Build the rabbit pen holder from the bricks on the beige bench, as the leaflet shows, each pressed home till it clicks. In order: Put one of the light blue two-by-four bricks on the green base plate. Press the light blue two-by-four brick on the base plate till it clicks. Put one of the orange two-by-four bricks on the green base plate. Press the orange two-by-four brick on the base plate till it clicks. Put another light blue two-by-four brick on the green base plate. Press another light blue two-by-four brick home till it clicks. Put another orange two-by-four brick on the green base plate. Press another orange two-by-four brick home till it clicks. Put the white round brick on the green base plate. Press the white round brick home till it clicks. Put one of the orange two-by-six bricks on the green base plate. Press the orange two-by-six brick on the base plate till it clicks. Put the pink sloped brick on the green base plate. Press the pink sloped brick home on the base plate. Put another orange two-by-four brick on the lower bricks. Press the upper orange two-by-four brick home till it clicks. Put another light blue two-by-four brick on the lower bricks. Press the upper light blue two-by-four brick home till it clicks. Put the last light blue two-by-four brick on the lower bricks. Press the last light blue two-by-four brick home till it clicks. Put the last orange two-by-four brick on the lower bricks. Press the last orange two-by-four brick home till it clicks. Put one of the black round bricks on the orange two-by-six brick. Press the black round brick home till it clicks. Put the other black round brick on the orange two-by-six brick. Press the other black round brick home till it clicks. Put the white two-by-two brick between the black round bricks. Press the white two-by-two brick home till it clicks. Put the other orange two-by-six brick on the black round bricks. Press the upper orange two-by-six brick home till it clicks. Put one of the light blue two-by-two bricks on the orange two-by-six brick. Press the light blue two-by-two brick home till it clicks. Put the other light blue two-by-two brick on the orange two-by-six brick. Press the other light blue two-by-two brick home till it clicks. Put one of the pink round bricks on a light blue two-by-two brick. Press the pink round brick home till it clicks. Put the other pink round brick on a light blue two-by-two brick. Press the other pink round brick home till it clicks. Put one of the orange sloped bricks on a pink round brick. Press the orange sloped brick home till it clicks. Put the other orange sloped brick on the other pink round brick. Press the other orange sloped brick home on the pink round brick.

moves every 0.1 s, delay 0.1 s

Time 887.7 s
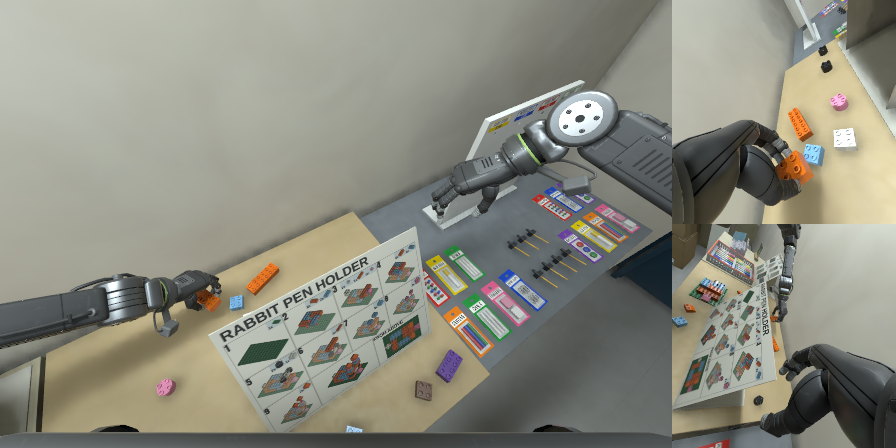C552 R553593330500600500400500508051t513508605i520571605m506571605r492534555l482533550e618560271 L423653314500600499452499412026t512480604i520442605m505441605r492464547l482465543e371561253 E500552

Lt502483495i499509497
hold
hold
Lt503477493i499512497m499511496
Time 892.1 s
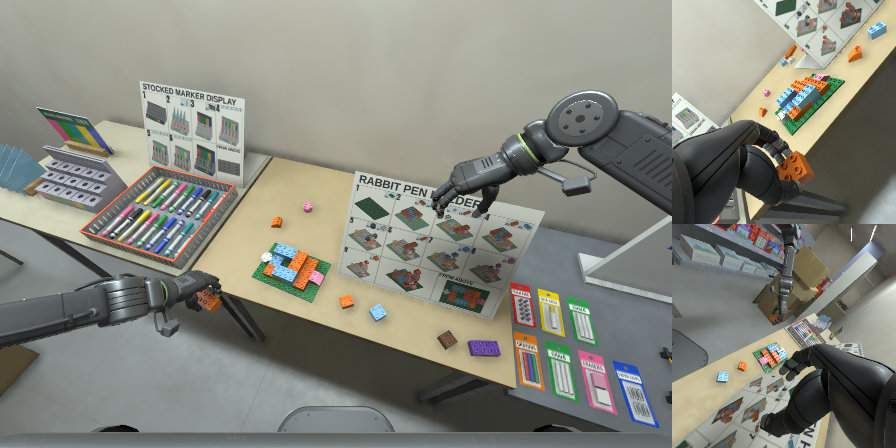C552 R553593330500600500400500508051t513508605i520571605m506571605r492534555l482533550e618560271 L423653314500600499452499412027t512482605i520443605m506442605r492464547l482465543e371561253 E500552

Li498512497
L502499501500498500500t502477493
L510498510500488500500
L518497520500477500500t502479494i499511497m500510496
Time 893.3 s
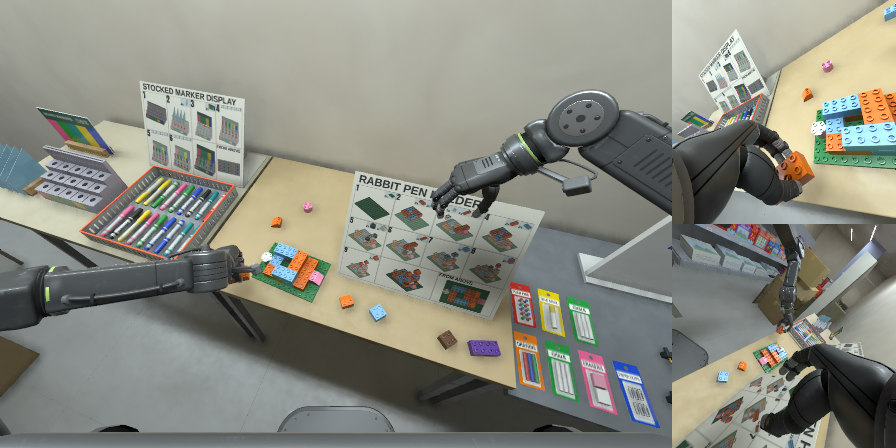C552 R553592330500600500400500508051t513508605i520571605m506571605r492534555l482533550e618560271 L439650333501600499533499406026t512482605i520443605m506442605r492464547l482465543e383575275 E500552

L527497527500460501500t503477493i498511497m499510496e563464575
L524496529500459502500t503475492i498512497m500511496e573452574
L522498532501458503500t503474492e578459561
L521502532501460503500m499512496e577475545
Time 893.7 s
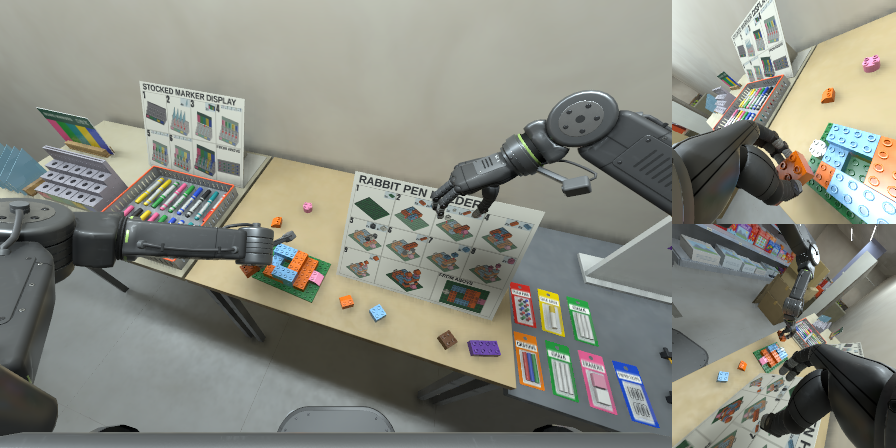C552 R553593330500600500400500508051t513508605i520571605m506571605r492534555l482533550e618560270 L448651341502600499571498430026t512481605i520443605m506442605r492464547l482465543e401569296 E500552

L517509524501469502500t503475492e563490529
L511513514501480501500t502477493m499511496e546499517
L504513506501489501500t502479494i499511497m500510496e527503508
L501509502t502480495i499510497m500509497e514503503
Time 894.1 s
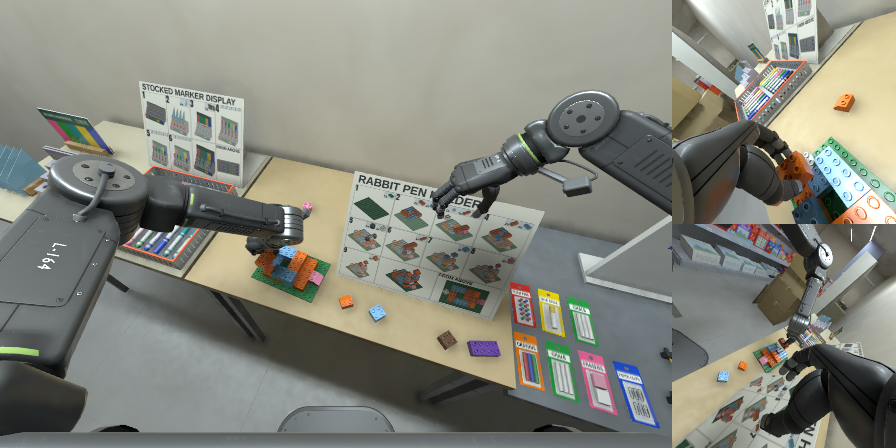C552 R553593330500600500400500508051t513508605i520571605m506571605r492534555l482533550e617560270 L453654349500600500590500457026t512481605i520443605m505442605r492464547l482465543e422563308 E500552

Lt502481495
L499502499500500500500t502482495
Li499509498m500508497
hold
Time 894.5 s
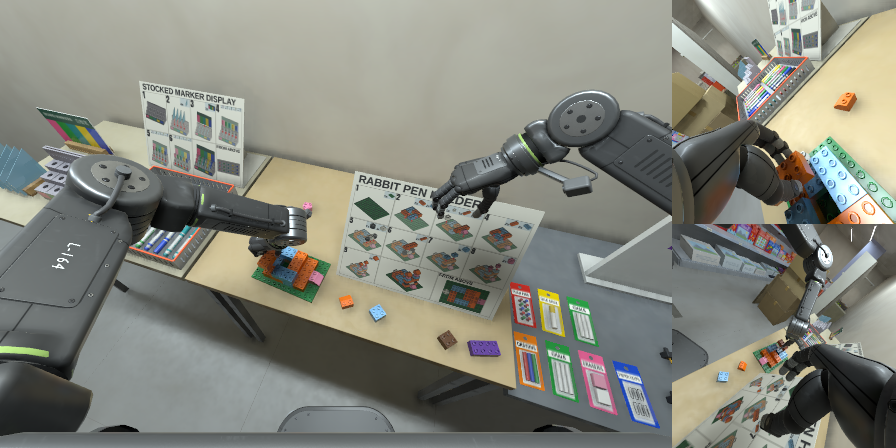C552 R553593330500600500400500508051t513508605i520571605m506571605r492534555l482533550e618560270 L453656349500600500592500460026t512482605i520443605m505442605r492464547l482465543e426564309 E500552

L499499499t502477493i499511497m500510496
Lt502475492i498513496m500511495
hold
hold
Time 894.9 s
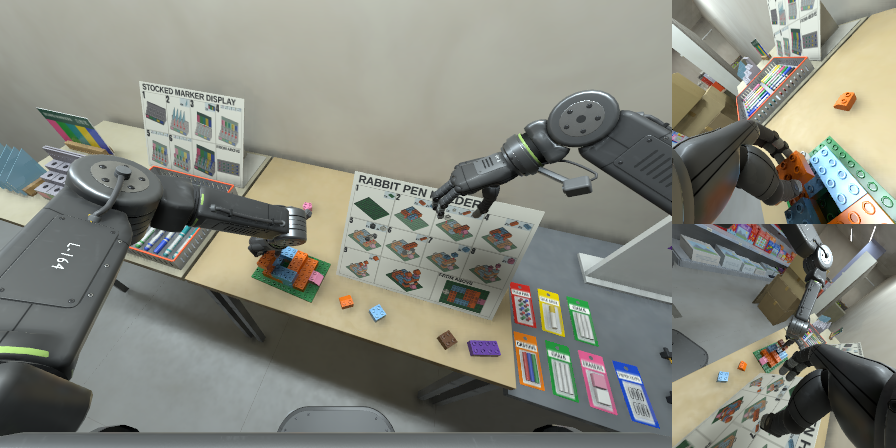C552 R553593330500600500400500508051t513508605i520571605m506571605r492534555l482533550e618560270 L453656349500600500591500460026t512481604i520443605m506442605r492464547l482465543e426564309 E500552

L498499498t503474492m499512496
hold
Lt503476492
Lt503477493i499512496m499511496
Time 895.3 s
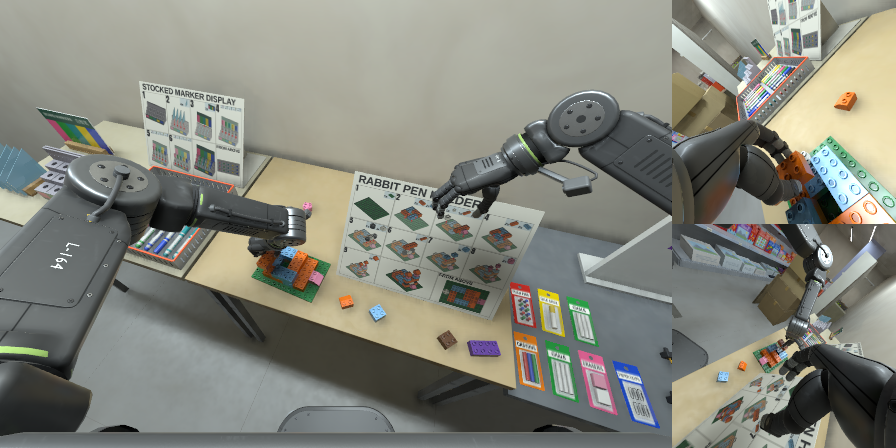C552 R553593330500600500400500508051t513508605i520571605m506571605r492534555l482533550e618560270 L453656349500600500591500460026t512481605i520443605m505442605r492464547l482465543e425564309 E500552

Lt502479494i499511497m500510496
Lt502480495i499510497m500509497
hold
L500499499499499500500t502481495
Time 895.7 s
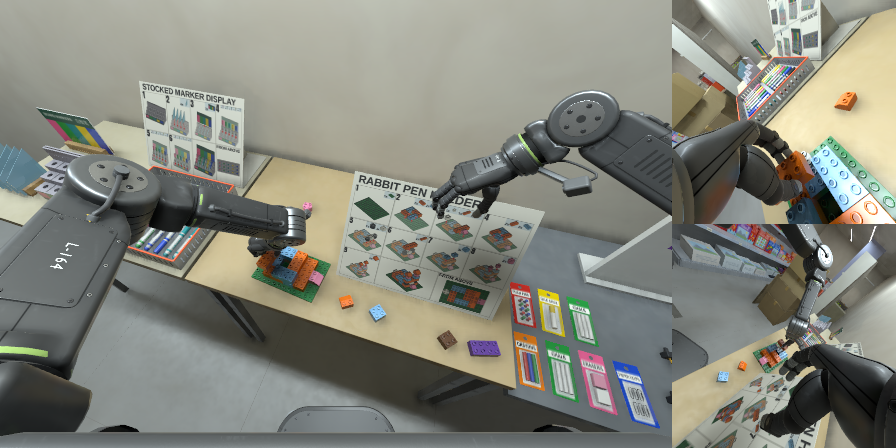C552 R553593330500600500400500508051t513508605i520571605m506571605r492534555l482533550e618560270 L453656349500600500591500460026t512481605i520443605m506442605r492464547l482465543e425564309 E500552

L501499499499497500500i499509498e507498502
L501501498499496500500e510498503
L501506498t502479495i498510498e512500503
L500511498t502478494i498511497m499510497e511504502
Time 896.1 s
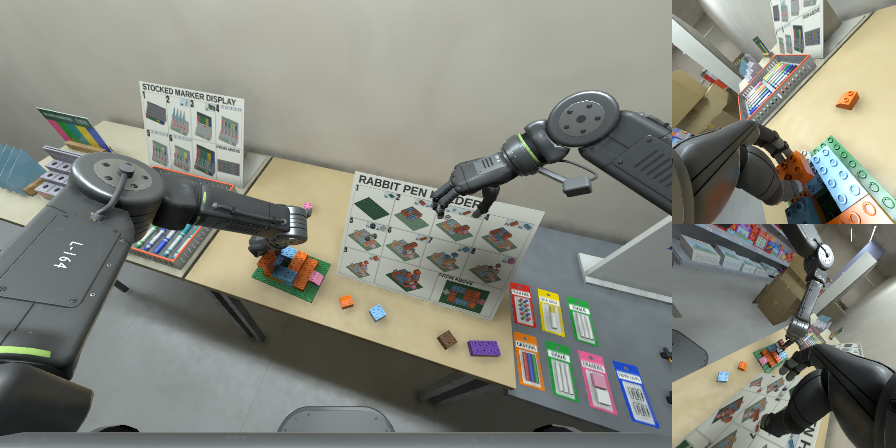C552 R553593330500600500400500508051t513508605i520571605m506571605r492534555l482533550e618560270 L453656349500600499593500462026t512481605i521443605m506442605r492464547l482465543e427563309 E500552

L500514499
L500513500t502480495
L502509500t502481495i499510497m500509497
L503506500t502482496i499509498
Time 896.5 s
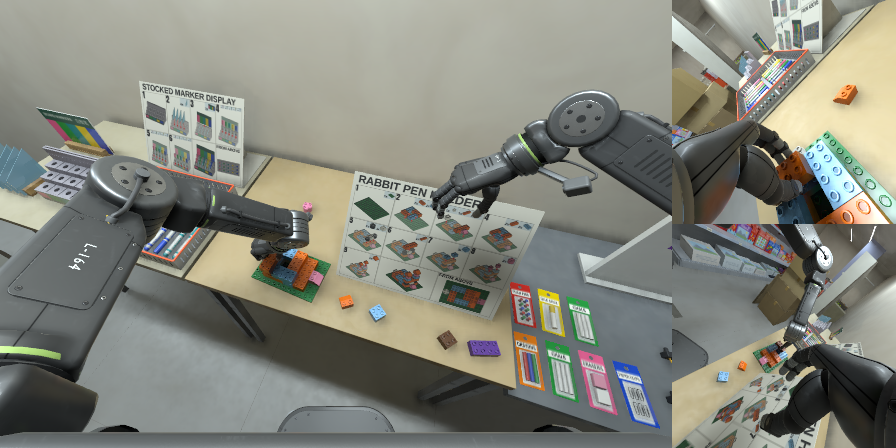C552 R553593330500600500400500508051t513508605i520571605m506571605r492534555l482533550e618560270 L453661349499600499593500463026t512481605i520443605m505442606r492464547l482465543e430565309 E500552

Lt502483496m500508497
L501502500i499508498
L500504500t502484496m499507497
L500504499
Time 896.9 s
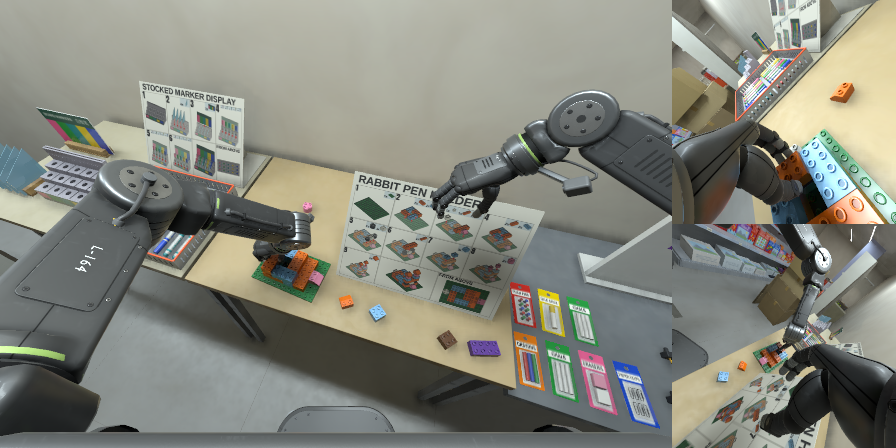C552 R553593330500600500400500508051t513508605i520571605m506571605r492534555l482533550e618560270 L454662349500600499593500463027t512482605i520443606m506442605r492464547l482465543e431566309 E500552

L499503499t502485497
L499502499t502480495i498510497m500509497
L499501499t503477493i498512496m500511496
Lt503476492
Lt503475492
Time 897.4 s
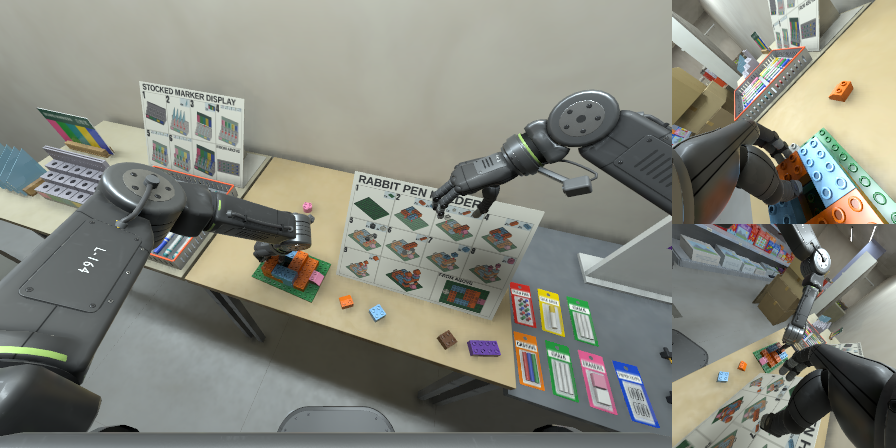C552 R553593330500600500400500508051t513508605i520571605m506571605r492534555l482533550e618560270 L454663349500600499593500463026t512481604i520443605m505442605r492464547l482465543e431567309 E500552

Lt503474492i498513496m499512496
Lt503473491i498514496m499513495
Lt502479494i499511497m500510497
L499500499t501493499i500504499m500503499
L499499499t500501500i500499500m500499500
Lt500501500i500499500m500499500
Lt500501500i500498500m500498500
L499497499t500502500i500498500m500498500
L499494499t500505500i500495500m500495500r500501501l500500501
L499488499t501503500r500502503l500500502
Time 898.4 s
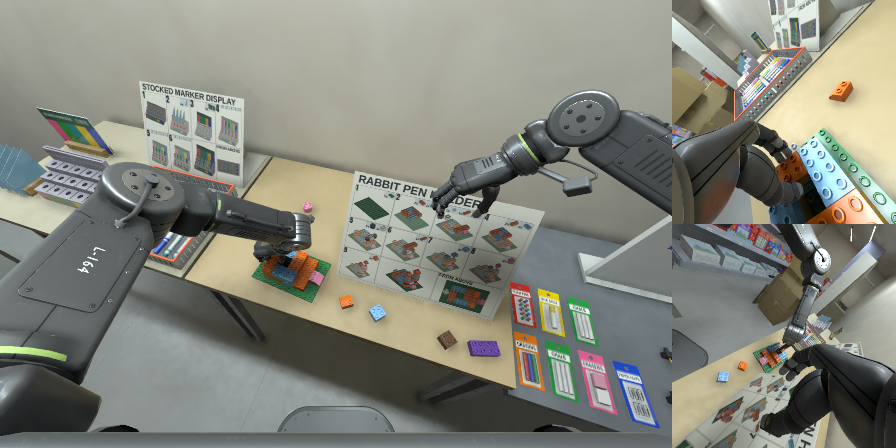C552 R553593330500600500400500508051t513508605i520571605m506571605r492534555l482533550e618560270 L454663349500600499593500463033t512485605i520440605m505439605r492464547l482465543e431567309 E500552

L501484498t501500500i500498500m500498500r500501505l501502504
L507484492499502497500t501504500i500494500m500495500r500501504l500501503
L514488486498503494500t500506500i500493500m500493500l501502503
L517493483498503492500i500494500r500500502l501501502
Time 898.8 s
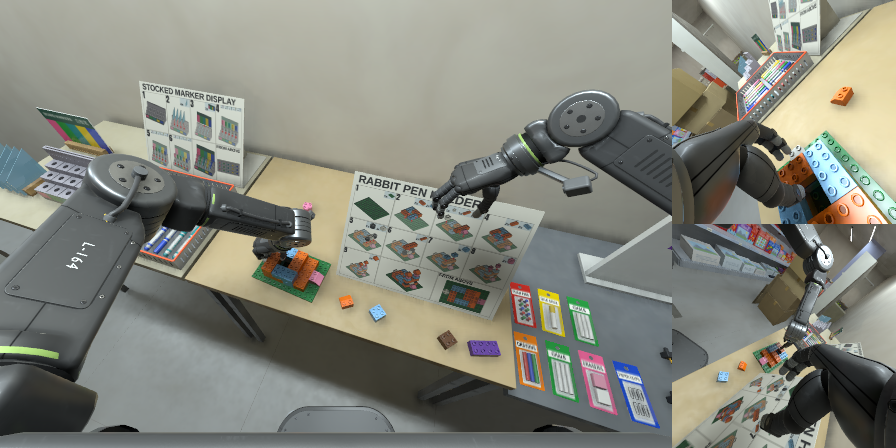C552 R553593330500600500400500508051t513508605i520571605m506571605r492534555l482533550e618560270 L456658348501600499592499462042t513488605i520433605m505433605r492466552l482466547e429564310 E500552

L516498485498502493500r500500502l501501502
L510502490e501499500
L504505495499501498500r500500502l500500501
L501507498l500500501
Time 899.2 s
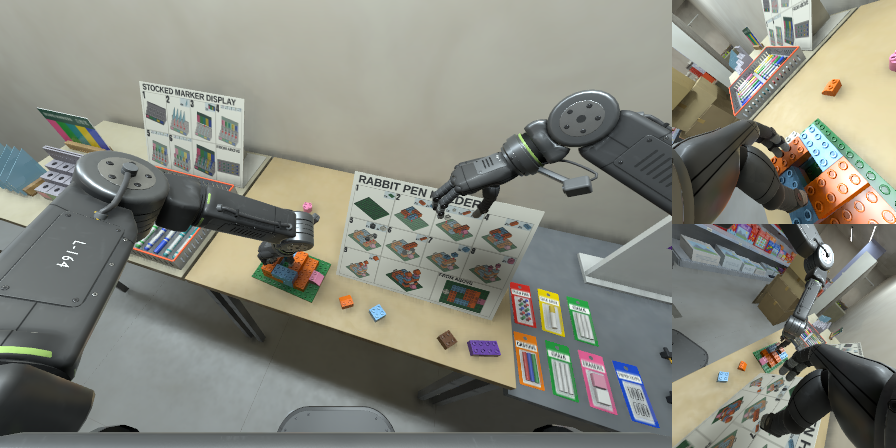C552 R553593330500600500400500508051t513508605i520571605m506571605r492534555l482533550e618560270 L461658344508600497591492460051t512492605i520429605m505429605r492466554l483468549e428563310 E500552

L500509498
L499512499
L499514499
L499516498
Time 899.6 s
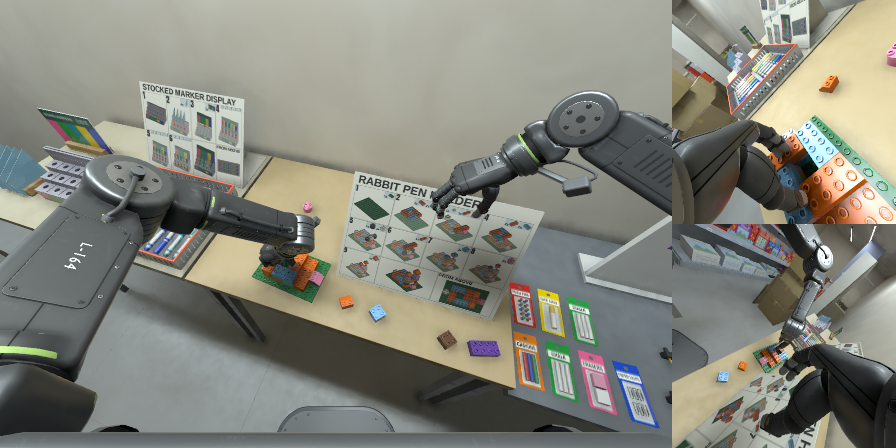C552 R553593330500600500400500508051t513508605i520571605m506571605r492534555l482533550e618560270 L461660344508600497591492460050t512493605i520430605m505430605r492466555l482468550e429565310 E500552

L499518498i500499500
Lm500498501
Li500498501
Lt501499500m500497502
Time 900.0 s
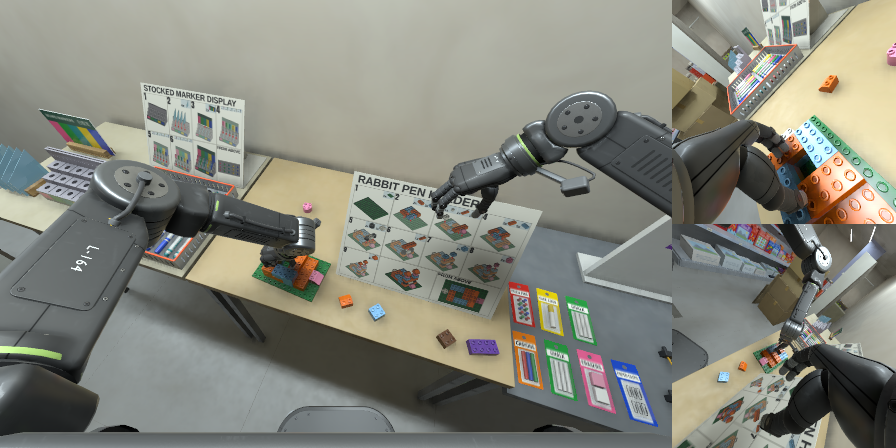C551 R553593331500600500400500508051t513508605i520571605m506571605r492534555l482533550e617560272 L461662346507600498591493459050t512493605i520430605m505430604r492466555l482468550e430566311 E500552

hold
Lm500496502
Li501497501
R498491502 L500512498i501496501
R498475502e500486503 L500507498m500495502
R497459502e501475503 L501503498t502498500
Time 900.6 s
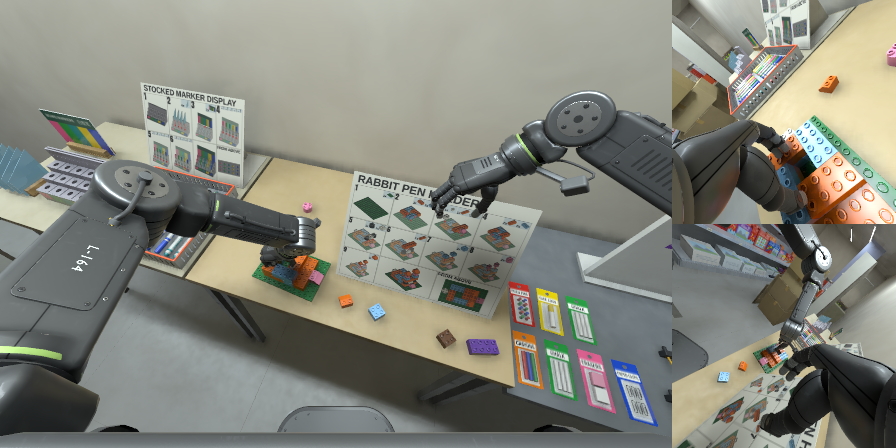C551 R553592331500600500400500508051t513508605i520571605m506571605r492534555l482533550e617560272 L461661346506600498591494459050t512493604i520430605m505430605r492466555l482468550e430566311 E500552

R497447501500499500500e500467506 L500499499i501496501m500495502
R497447500e498466505 L500496499t501500500e497498500
R498456499e498471504 L499494499t499501500e498494501
R499471498e498480502 L499490499i501499500m501497501
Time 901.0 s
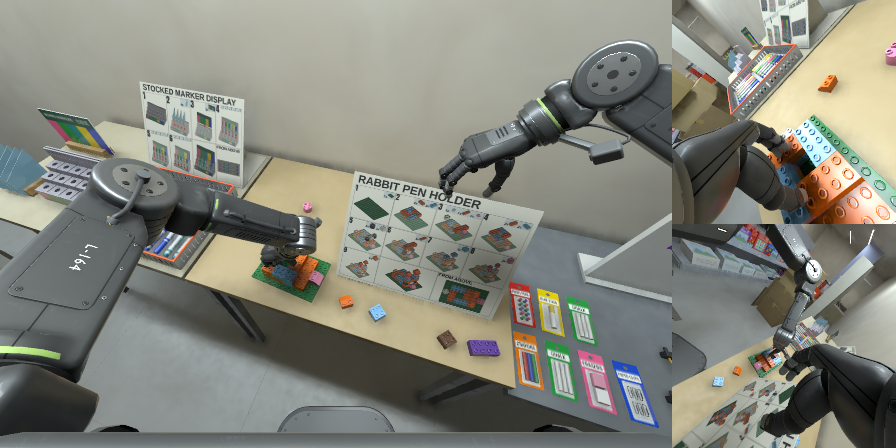C552 R553578330500600500400500507051t513508605i520571605m506571605r492534555l482533550e617551273 L461661344507600497591492459051t514492604i520427606m505428606r492466555l482468550e430566310 E500552

R499484497 L499484498
L502475498500504499500i500502499m500502499
R499497498 L506465500500510500500i499502499m500504498
L513455501501519501500
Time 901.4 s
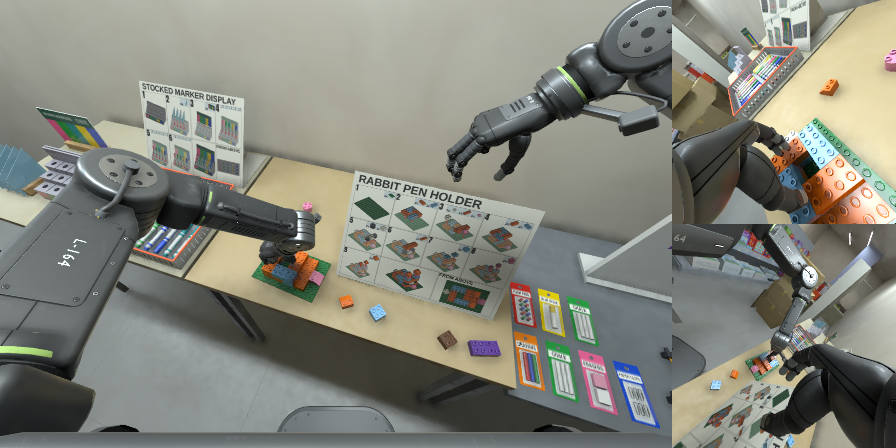C552 R553570330500600500400500507051t513508605i520571605m506571605r492534555l482533550e617546272 L462656344508600496591491459053t513492604i521427606m506426607r492466555l482468550e428561310 E500552

Re499501502 L520446502501527501500e497459501
L526441502501533502500e497453499
L529439503502538502500e498452497
L531439502502540502500e498456495
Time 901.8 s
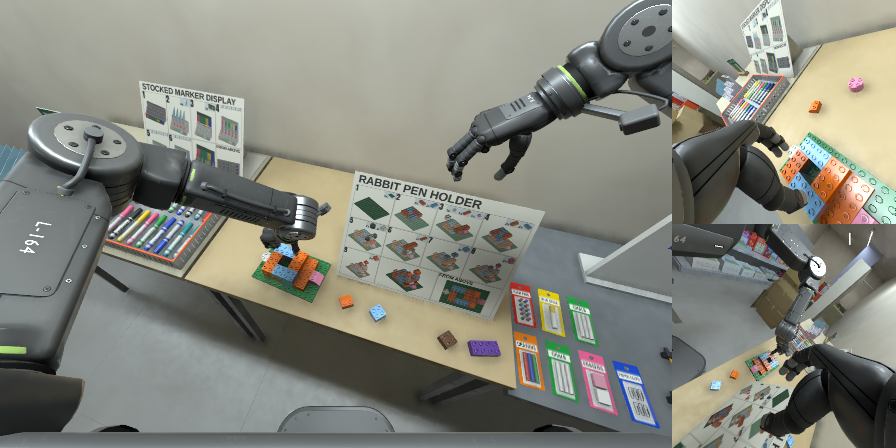C552 R553570330500600500400500507051t513508605i520571605m506571605r492534555l482533550e617546272 L468640345506600496577493436051t513493604i520428605m506429605r492466555l482468550e426549310 E500552

L532439502502541502500e495457492
L532440502502541501500e494459490
L531440503503541501500e492461488
L531440503503539500500e492464487
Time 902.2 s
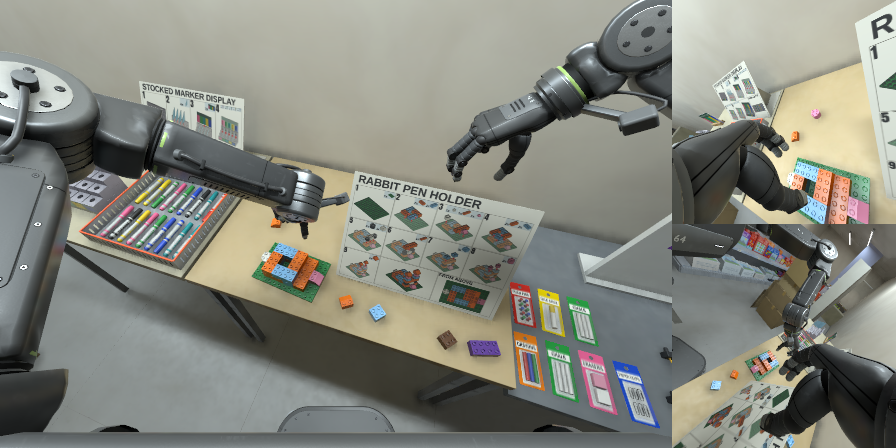C552 R553570330500600500400500507051t513508605i520571605m506571605r492534555l482533550e617546273 L478620346502600496540496409051t513493604i520428605m506429605r492466555l482468550e425534308 E500552

L531441503503536500500e493468487
L527449502502530500500e496475489
L521460501502522500500e497481491
L513473501501514499500
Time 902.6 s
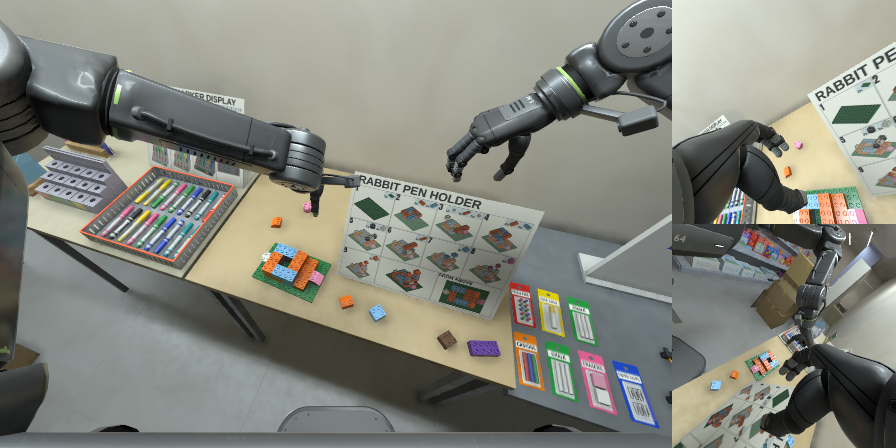C552 R553570330500600500400500507051t513508605i520571605m506571605r492534555l482533550e617546273 L488601347500600499500499400051t513493604i520428605m506429605r492466555l482468550e423523304 E500552

L506485500
L502494500500503499500
L500498499
hold
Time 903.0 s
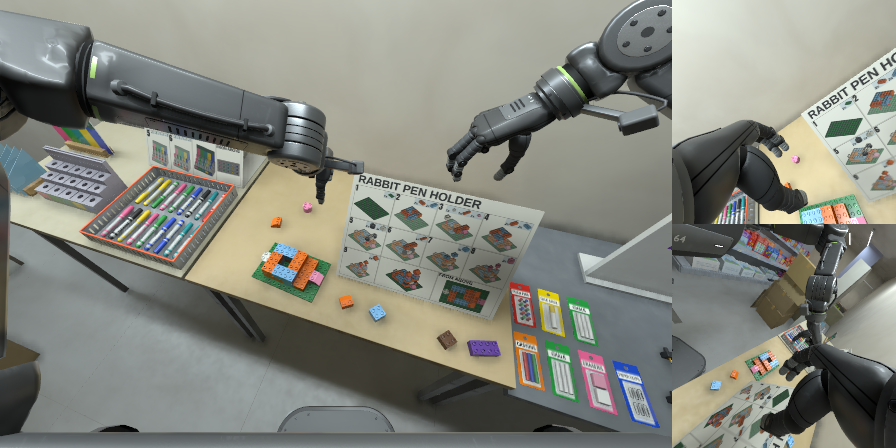C552 R553570330500600500400500507051t513508605i520571605m506571605r492534555l482533550e617546273 L492594348500600500487500401051t513493604i520428605m506429605r492466555l482468550e422520302 E500552

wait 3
R498499498 L498500498
R497499498
hold
L499500499
